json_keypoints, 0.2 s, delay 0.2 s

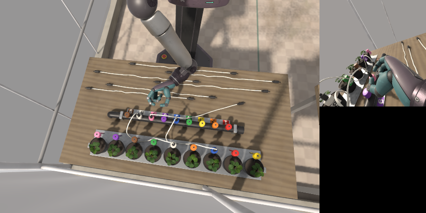R 615 -93 105, 93 -5 -37, -1 -100 10, 10, tips 17 30 107, 18 65 107, 7 44 74, -10 41 66, -22 39 59. Base. Camera 867 10 909, -30 -11 -95, -14 99 -7
{"arm": {"points": [503.4, -87.2, 148.9, 615.0, -78.4, 103.3, 614.6, -107.9, 106.3], "thumb": [17.4, 29.7, 106.6], "index": [17.8, 64.9, 107.3], "middle": [6.6, 43.8, 74.2], "ring": [-10.2, 40.6, 65.5], "little": [-21.6, 38.9, 59.4]}, "base": [0.0, 0.0, 0.000]}

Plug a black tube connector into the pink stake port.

{"arm": {"points": [495.4, -34.2, 160.4, 583.9, 12.7, 92.7, 597.8, -13.2, 99.6], "thumb": [17.6, 29.4, 105.8], "index": [17.6, 64.9, 107.3], "middle": [6.6, 43.9, 74.0], "ring": [-10.2, 40.6, 66.0], "little": [-21.2, 39.0, 59.9]}, "base": [0.0, 0.1, 0.000]}
